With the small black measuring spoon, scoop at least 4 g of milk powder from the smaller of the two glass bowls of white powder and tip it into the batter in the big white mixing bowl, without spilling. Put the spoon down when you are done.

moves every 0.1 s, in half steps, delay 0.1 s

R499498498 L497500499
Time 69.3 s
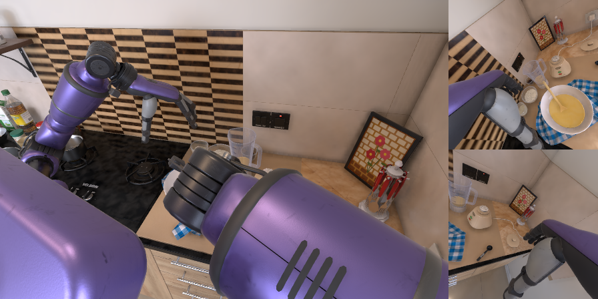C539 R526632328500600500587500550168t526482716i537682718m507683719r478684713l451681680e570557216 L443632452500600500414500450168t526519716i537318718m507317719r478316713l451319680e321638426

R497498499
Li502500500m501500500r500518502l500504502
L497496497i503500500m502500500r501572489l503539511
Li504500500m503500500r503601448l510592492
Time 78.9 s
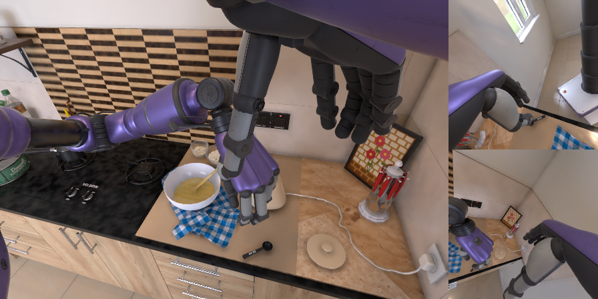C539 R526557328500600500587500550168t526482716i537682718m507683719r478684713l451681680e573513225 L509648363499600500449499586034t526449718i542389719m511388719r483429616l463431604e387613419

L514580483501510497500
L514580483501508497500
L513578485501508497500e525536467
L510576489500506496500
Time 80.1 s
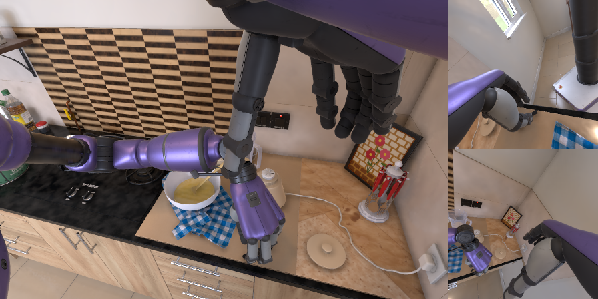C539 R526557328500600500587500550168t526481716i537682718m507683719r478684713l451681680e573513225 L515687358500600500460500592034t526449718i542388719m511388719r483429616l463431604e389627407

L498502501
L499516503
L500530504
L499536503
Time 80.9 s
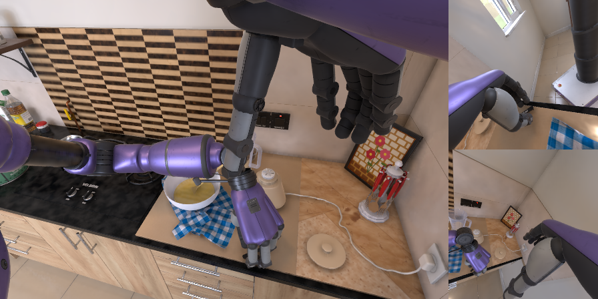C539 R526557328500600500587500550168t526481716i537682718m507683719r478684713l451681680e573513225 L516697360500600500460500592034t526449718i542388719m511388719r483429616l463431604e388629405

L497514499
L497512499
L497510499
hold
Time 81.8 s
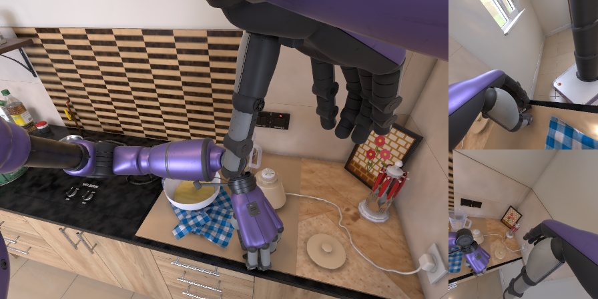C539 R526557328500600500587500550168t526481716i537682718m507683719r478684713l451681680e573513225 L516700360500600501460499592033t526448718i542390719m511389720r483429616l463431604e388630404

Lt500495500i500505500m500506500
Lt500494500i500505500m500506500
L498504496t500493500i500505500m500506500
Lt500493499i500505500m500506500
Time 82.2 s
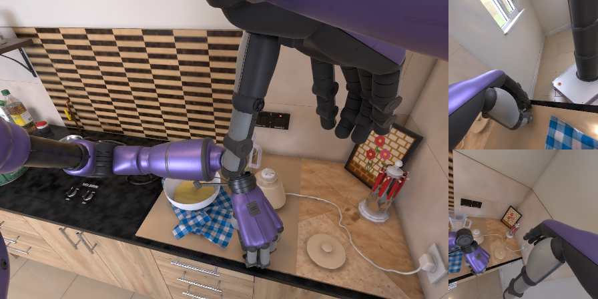C539 R526557328500600500587500550168t526482716i537682718m507683719r478684713l451681680e573513225 L516700360500600501460499592021t526445718i542397719m511397720r483429616l463431604e388630404

Lt500491499i500505500m500506500
L497504497t500492499i500505500m500506500
Lt500497499i500506500m500502499
Lt500491498i499503499m500503498r500500499
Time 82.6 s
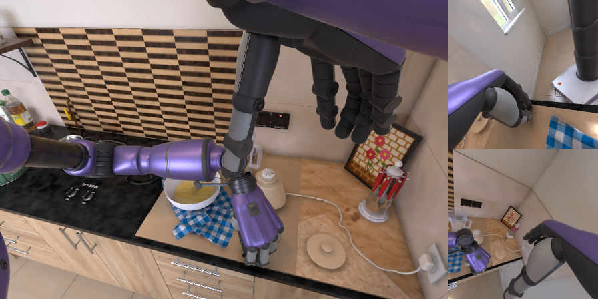C539 R526557328500600500587500550168t526482716i537682718m507683719r478684713l451681680e573513225 L516700360500600501460499592011t526440719i542403720m511404720r483429616l463431604e388630404

Lt502480494i498507497m500508496r500500495l500500496
Lt503470490i497510495m499512494l501500495
Lt503469489i497512495m499513493r500500495l501499496
L497498497i497513495m499514493r499500495l501499496
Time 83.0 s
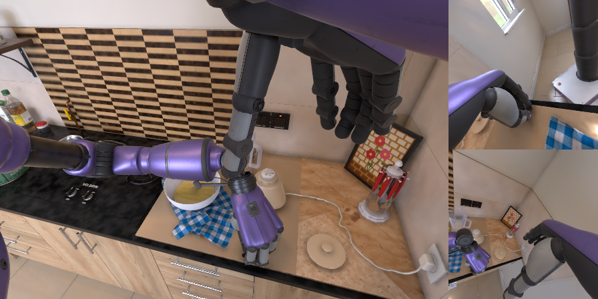C539 R526557328500600500587500550168t526482716i537682718m507683719r478684713l451681680e573513225 L516700360500600501460499592008t526438718i542404719m511405719r483430611l463431600e388630404

L497482497i497514495r499499495l501499496
L497462499r500499495l501499496
L496440502498494501500r500499495l500499496
L492430506497488503500
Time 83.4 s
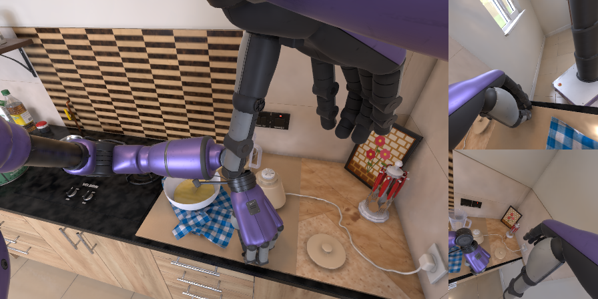C539 R526557328500600500587500550168t526482716i537682718m507683719r478684713l451681680e573513225 L515696360500600501460500592007t526438718i542404719m512405719r483429606l463430595e388629405

L488426512495478509500r499499495l500499496
L483428516494470511500
L482432519492466512500r500498497l500498497
L481434521491466510500
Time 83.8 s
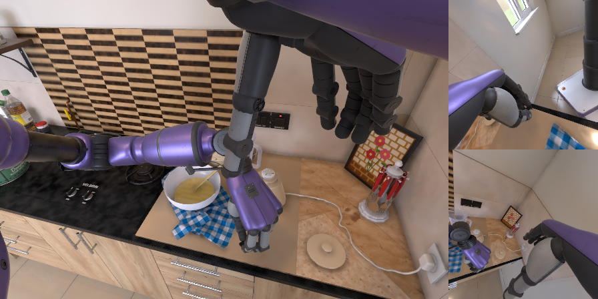C539 R526557328500600500587500550168t526481716i537682718m507683719r478684713l451681680e573513225 L513681361496600497446500584007t526438718i542404719m512405719r483429600l462428590e384625409

L482434523491466510500r499497499
L482434523490466511500
L484434524489466509500
L486438528489466509500
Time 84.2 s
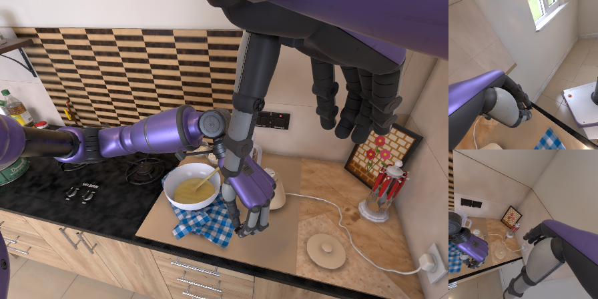C539 R526557328500600500587500550168t526481716i537682718m507683719r478684713l451681680e573513225 L509664366490599487423501564007t526438718i542404719m512405719r482426598l461427589e375619414

L485442531489468509500e499492507
L485446535491468508500
L486452537490466507500
L487456541488466507500
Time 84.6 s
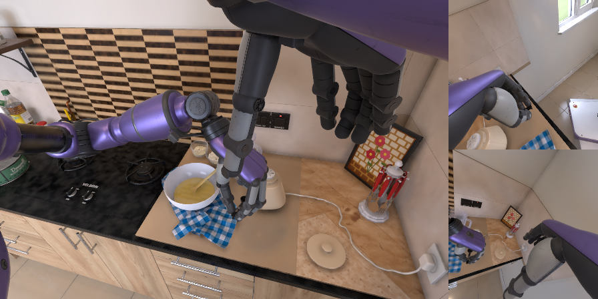C539 R526557328500600500587500550168t526482716i537682718m507683719r478684713l451681680e573513225 L506653372490597478411501545007t526438718i542404719m512405719r482426598l461427589e369617416

L485460541487468506500
L486462548489466505500
L485468550489466505500
L485472550488466503500
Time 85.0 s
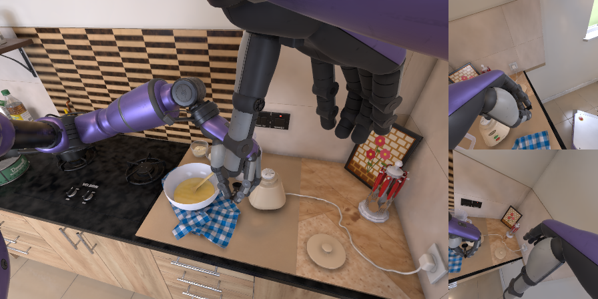C539 R526557328500600500587500550168t526482716i537682718m507683719r478684713l451681680e573513225 L504644380494594467402501520007t526438718i542404719m512405719r482426598l461427589e359612418

L484478553488468503500
L485482555487468501500
L484486559487466501500
L481490561489466500500e483506490
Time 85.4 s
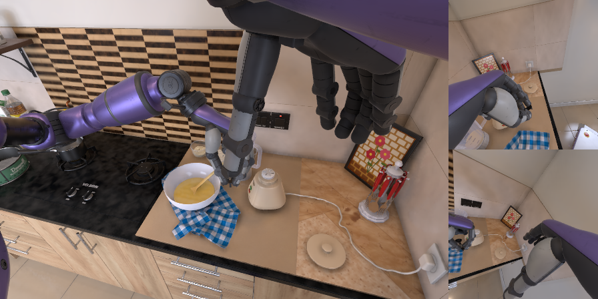C539 R526557328500600500587500550168t526482716i537682718m507683719r478684713l451681680e573513225 L502638391504590457400501494007t526438718i542404719m512405719r482426598l461427589e348608418

L480492563489466500500
L480494563488466499500
L480496563490468498500
L478500564490468498500
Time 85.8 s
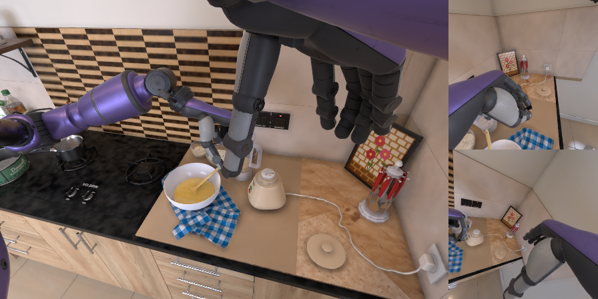C539 R526557328500600500587500550168t526481716i537682718m507683719r478684713l451681680e573513225 L500635404518585451405501468007t526438718i542404719m512405719r482426598l461427589e336607414

L477500567490466498500
L475502568490466498500
L474504566489468496500
L474506566491468495500
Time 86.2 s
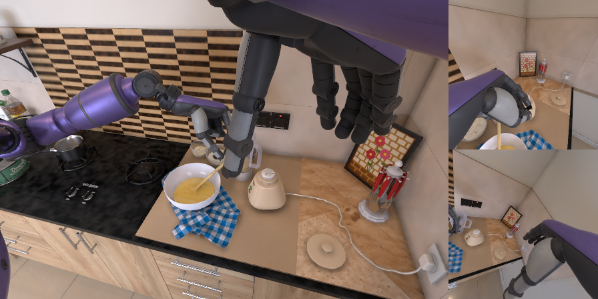C539 R526557328500600500587500550168t526481716i537682718m507683719r478684713l451681680e573513225 L497634419534580451417501444007t526438718i542404719m512405719r482426598l461427589e326610407

L475510568491468495500
L476512570493466494500e511540471
L474516570492466492500
L471518569494466492500t504471490r500499499
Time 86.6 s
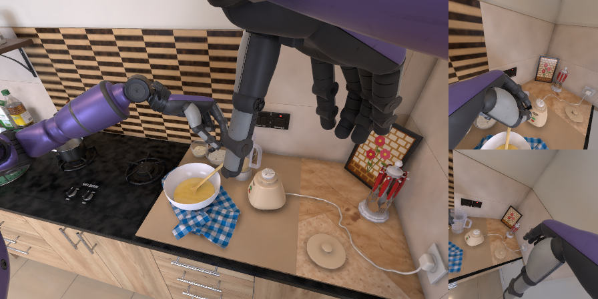C539 R526557328500600500587500550168t526481716i537682718m507683719r478684713l451681680e573513225 L492635435551574456434500425007t526438718i542404719m512405719r482426598l461427589e320617397

L470522572494466492500
L470526572494466492500
L471530574495466489500
L469536575497464488500
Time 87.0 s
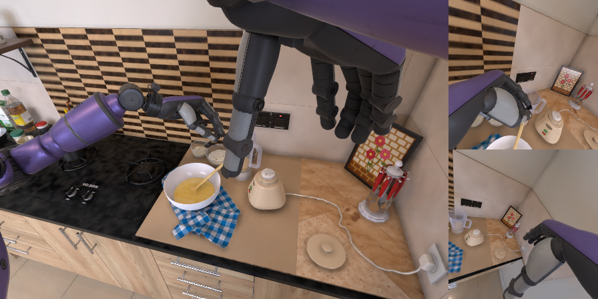C539 R526557328500600500587500550168t526481716i537682718m507683719r478684713l451681680e573513225 L487639454568566469458500409007t527438718i542404719m512405719r482425598l461427589e320629382

L467542574498464490500
L468544575498464490500
L469546573500464489500
L471546569500464489500
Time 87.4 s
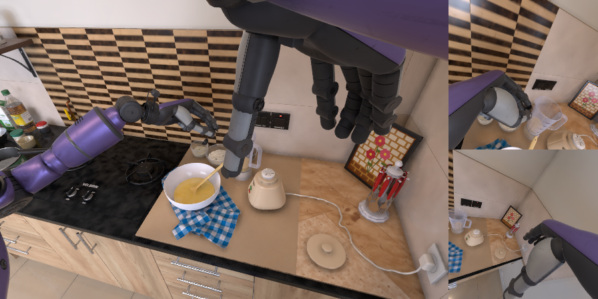C539 R526557328500600500587500550168t526481716i537682718m507683719r478684713l451681680e573513225 L481646470578560483479500402007t527438718i542404719m512405719r482425598l461427589e323638372

L472544565500466489500
L473544562500468491500
L473544558503468492500
L474542555503468492500
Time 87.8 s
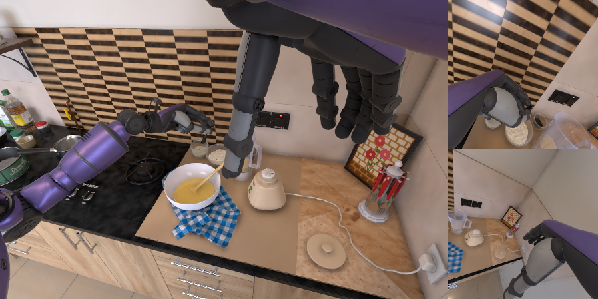C539 R526557328500600500587500550168t526481716i537682718m507683719r478684713l451681680e573513225 L475655488585552504505499400007t527438718i542404719m512405719r482425598l461427589e337651358

L475540552503468492500
L478538549503470492500
L479538546503472492500
L481534541502474495500
